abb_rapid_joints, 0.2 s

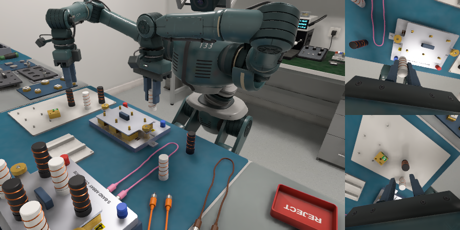R joints 130 54 -121 101 -67 89 -94, 446 -286 110, 0 0 -100, -71 -70 0, 38. L joints 123 23 -100 109 -61 84 -98, 361 38 121, 0 -1 -100, 1 -100 1, 22. Torso joints 272. Base. Camera 823 506 430, -67 -56 -49, -65 76 3
T_ROB_R: MoveAbsJ [130.0,53.6,-120.5,101.1,-67.5,89.1,-93.7], vmax, fine, tool0;
T_ROB_R: g_MoveTo 37.6;
T_ROB_L: MoveAbsJ [122.5,23.1,-100.2,109.0,-60.9,83.6,-98.0], vmax, fine, tool0;
T_ROB_L: g_MoveTo 21.6;
Set_torso [271.7];
Set_base [0.0,0.0,0.0];

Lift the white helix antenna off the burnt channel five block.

T_ROB_R: MoveAbsJ [132.0,50.8,-123.0,102.8,-65.2,86.5,-65.0], vmax, fine, tool0;
T_ROB_L: MoveAbsJ [122.8,31.9,-102.7,118.1,-63.0,82.3,-98.4], vmax, fine, tool0;
T_ROB_L: g_MoveTo 0.3;
Set_torso [272.9];
